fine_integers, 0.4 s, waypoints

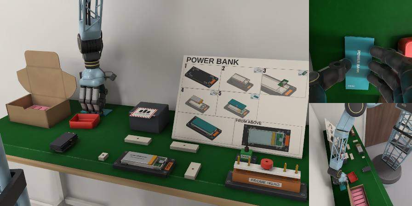R 801 -106 29, 0 0 -100, -93 36 0, 31, tips 0 -29 176, 30 25 178, 0 25 178, -30 25 178. Camera -477 -400 540, 93 4 -37, 2 -100 -5
80101,-10562,2852,-17786,25893,11,3099,0,-2917,17586,3034,2525,17818,0,2513,17821,-3034,2501,17816

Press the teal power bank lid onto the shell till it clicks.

79333,-12321,6026,-17794,25894,-6,1596,0,-2127,17335,3034,2097,17680,0,2084,17682,-3034,2097,17720
